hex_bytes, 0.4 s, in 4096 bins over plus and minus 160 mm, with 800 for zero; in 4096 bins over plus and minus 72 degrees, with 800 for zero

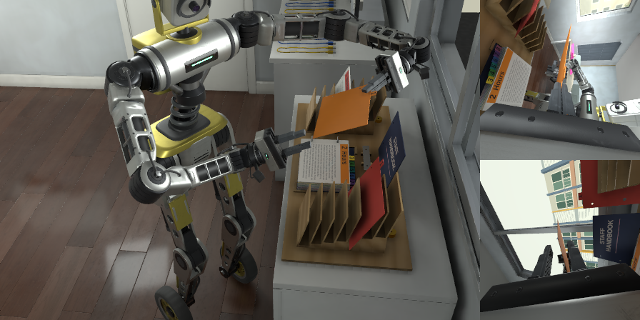R 129 821 1118, 91 -40 -12, 39 92 -10, 30. L 316 752 1240, -78 27 -56, -39 -91 10, 1. Base. Camera 1894, -3 62 78, 100 5 0

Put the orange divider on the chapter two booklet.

8027FA9BC800800800BA2800800800800800800FF6800800800
